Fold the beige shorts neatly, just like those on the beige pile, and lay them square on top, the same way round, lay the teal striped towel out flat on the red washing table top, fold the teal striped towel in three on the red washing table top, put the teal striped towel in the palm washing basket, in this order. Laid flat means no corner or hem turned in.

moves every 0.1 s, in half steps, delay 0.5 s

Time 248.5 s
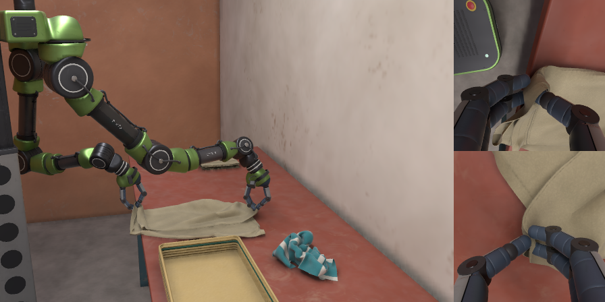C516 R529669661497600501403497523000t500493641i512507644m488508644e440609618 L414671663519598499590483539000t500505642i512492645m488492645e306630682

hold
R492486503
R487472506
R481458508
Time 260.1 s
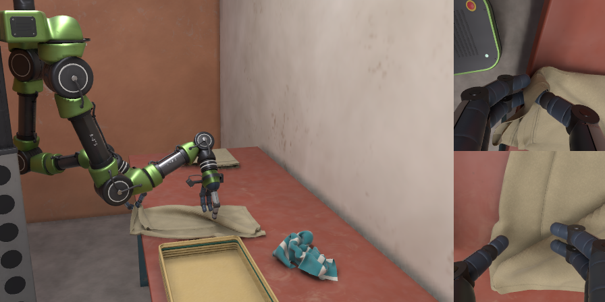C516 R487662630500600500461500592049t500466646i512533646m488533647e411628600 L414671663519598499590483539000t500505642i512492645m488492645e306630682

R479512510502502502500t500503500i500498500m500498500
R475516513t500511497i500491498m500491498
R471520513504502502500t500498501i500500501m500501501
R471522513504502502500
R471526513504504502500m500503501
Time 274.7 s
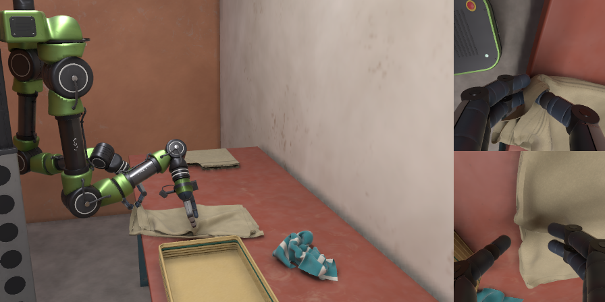C516 R475663619523597506489496599044t500469646i512530647m488530647e392632587 L414671663519598499590483539000t500505642i512492645m488492645e306630681

R563498505498508504500
R561498505499508506500
R557500506499506508500
R555502504499506508500
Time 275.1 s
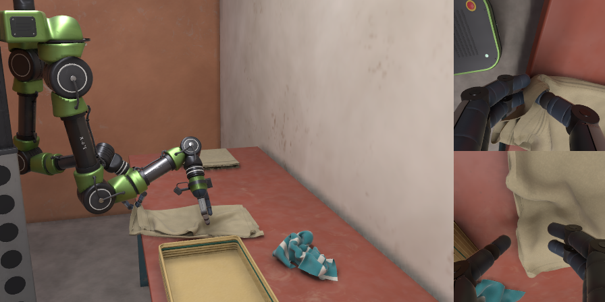C516 R486662620523597506493495600044t500469646i512530647m488530647e400631592 L415671663519598499590483539000t500505642i512492645m488492645e306630681

R553502504499506508500
R551504502499506508500
R547504503501506508500
R541506503501506506500
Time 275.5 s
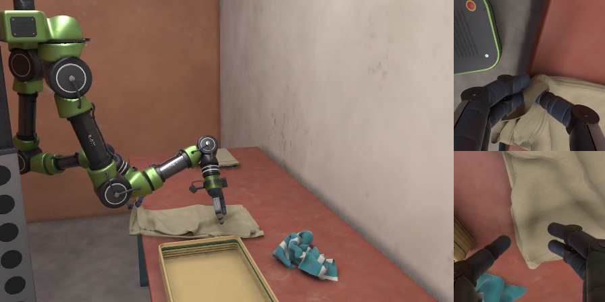C516 R499662621519598505498496600044t500469646i512530647m488530647e414628598 L415671663519598499590483539000t500505642i512492645m488492645e306630682

R536504502498506504500
R532504502498504504500
R526504501498504504500
R514502500500502502500
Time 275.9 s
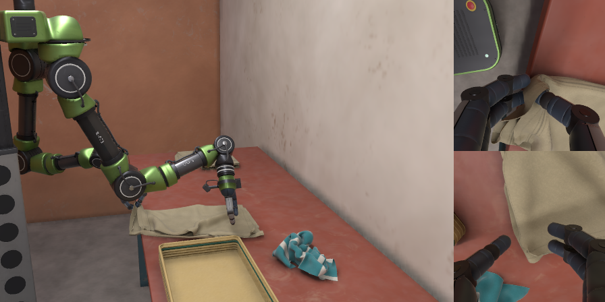C516 R509663622513599504502496600044t500469646i512530647m488530647e425623602 L415671663519598499590483539000t500505642i512492645m488492645e306630682

hold
R498498500
R498498500
hold
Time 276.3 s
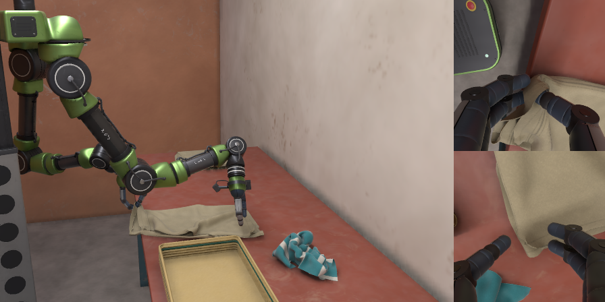C516 R515664622510599503505497600044t500469646i512530647m488530647e430620604 L415671663519598499590483539000t500505642i512492645m488492645e306630682

Rt500501500i500499500m500499500
R500500500500494502500t500505499i500496499m500496499
R504500498498488502500t500503500i500497500m500497500
R508500497498484502500t500506498i500495499m500495499
R510502497498480502500t500499500i500499500m500499500
R510504497498476504500t500499500
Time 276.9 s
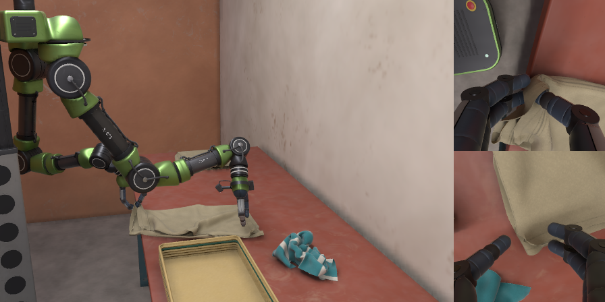C516 R516664622510599503505497600044t500469646i512530647m488530647e433619604 L414671663519598499590483539000t500505642i512492645m488492645e306630682

R509508495496472504500
R509512495497470506500m500501500
R510514497497470506500
R510516497496468504500i500501500
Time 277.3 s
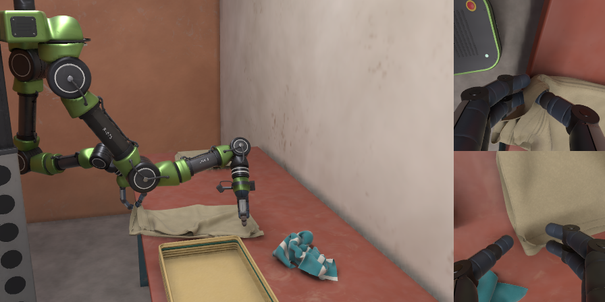C516 R517665622508600503500497600037t500473645i512527646m488527646e433619604 L415671663519598499590483539000t500505642i512492645m488492645e306630682

R508518497496468504500
R506520497496470504500
R506520497498470504500
R504524498498472502500
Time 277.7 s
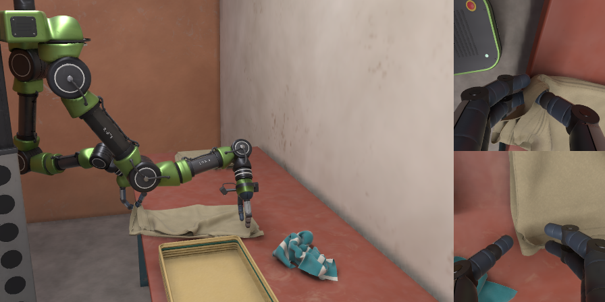C516 R519667622505600502483499599037t500472645i512526646m488526646e434618604 L415671663519598499590483539000t500505642i512492645m488492645e306630682

R502526498500476500500
R500524500500480500500
R500520500500482500500
R498512500
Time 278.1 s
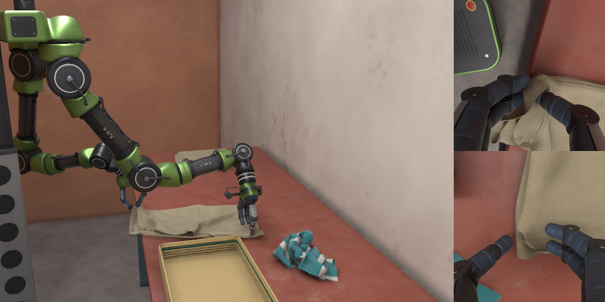C516 R521670621501600500464500593038t500472645i512527646m488527646e434618604 L415671663519598499590483539000t500505642i512492645m488492645e306630682

hold
R498500500
hold
hold
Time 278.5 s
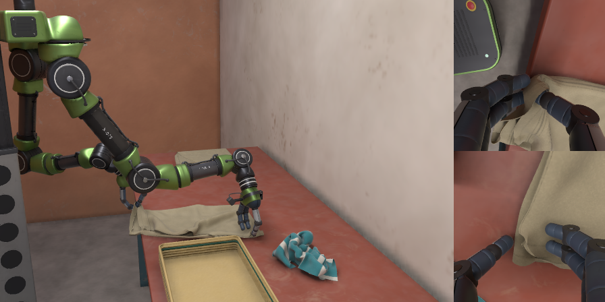C516 R522675621499600500449500586038t500472645i512527646m488527646e433619603 L415671663519598499590483539000t500505642i512492645m488492645e306630682

hold
hold
hold
R498498500
hold
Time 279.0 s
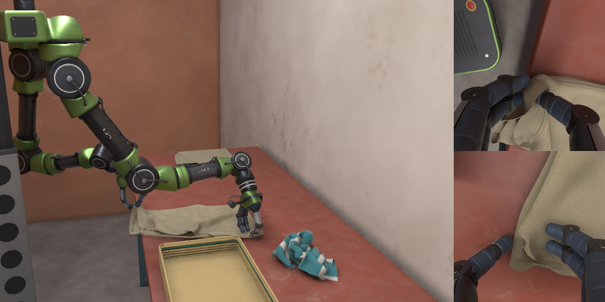C516 R522677621499600500446500584038t500472645i512527646m488527646e433619603 L415671663519598499590483539000t500505642i512492645m488492645e306630682

hold
R496498502502500500500t500502500i500499500m500499500
Rt500507498i500495499m500495499
R496500502504500502500t500501500i500499500m500499500
Rt500507498i500494499m500494499
Rt500501501i500498501m500499501
R496498502t500502500i500498500m500498500
Rt500510497i500492498m500492498
R496498502502500502500t500519493i500484495m500484495
Rt500521491i500483494m500483494
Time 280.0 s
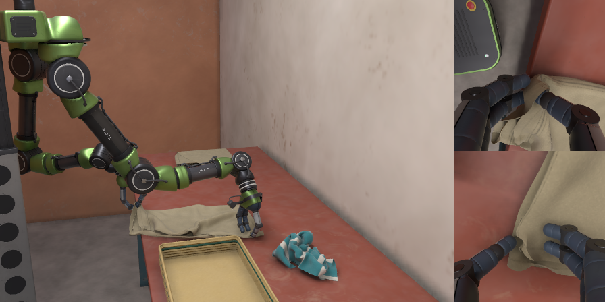C516 R521677621499600501446498584032t500476644i512525646m488524646e432619603 L415671663519598499590483539000t500505642i512492645m488492645e306630682

R496498502t500516494i500487496m500486496
Rt500510497i500491498m500491498
R496498502502500500500t500507498m500492498
Rt500508497i500491497m500491497
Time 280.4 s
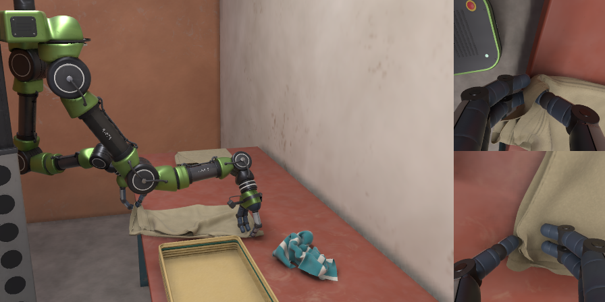C516 R521677622498600502446498584021t500482643i512519645m488519645e433619603 L415671663519598499590483539000t500505642i512492645m488492645e306630682

R496500500t500509497i500490497m500490497
R496500502502500502500t500510496m500490496
Ri500490496m500489496
Rt500511495i500489496m500488496
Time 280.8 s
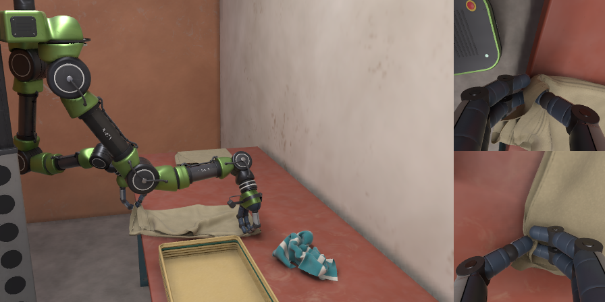C516 R521677622498600503446496584000t500495639i512509643m488509643e433619603 L415671663519598499590483539000t500505642i512492645m488492645e306630682

Ri500489495m500488495
hold
Rt500512494i500488495m500488495
hold
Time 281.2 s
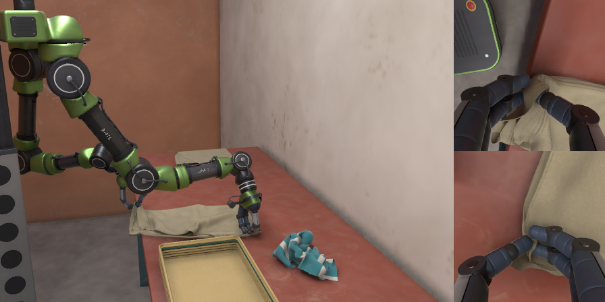C516 R521677623497600504446495584000t500495640i512508644m488508644e432619603 L414671663519598499590483539000t500505642i512492645m488492645e306630682

hold
hold
Rt500513494
hold
hold
Rm500487494
Ri500487494
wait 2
R502496498
R504492498502500502500
R510490497506500503500
R511488495506500503500
R515484492506500503500t500513493
R513482494506500503500
R511484495506500503500
